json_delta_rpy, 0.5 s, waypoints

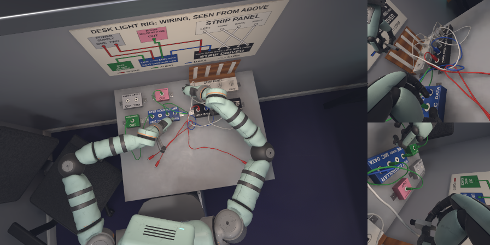R 675 -181 176, 55 -13 -83, 23 97 0, 0, tips 14 29 90, 16 46 92, 5 38 52. L 529 -48 91, 0 0 -100, -71 70 0, 11, tips 14 -23 90, 14 -57 91, 5 -36 62. Base. Camera 356 -116 1150, 17 -1 -99, -14 -99 -2

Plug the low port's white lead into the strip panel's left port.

{"right": {"position": {"x": 34.7, "y": -32.1, "z": -39.6}, "rotation": {"roll": -2.8, "pitch": -11.0, "yaw": 13.0}, "thumb": {"thumb_x": 2.0, "thumb_y": 13.5, "thumb_z": -7.5}, "index": {"index_x": 1.9, "index_y": -14.0, "index_z": -10.1}, "middle": {"middle_x": 0.0, "middle_y": 0.0, "middle_z": -0.1}}, "left": {"position": {"x": 0.2, "y": 0.0, "z": 0.0}, "grip": 0.15, "thumb": {"thumb_x": -0.1, "thumb_y": 0.5, "thumb_z": -0.1}, "index": {"index_x": -0.2, "index_y": 0.2, "index_z": -0.1}, "middle": {"middle_x": 0.0, "middle_y": -0.1, "middle_z": 0.2}}}
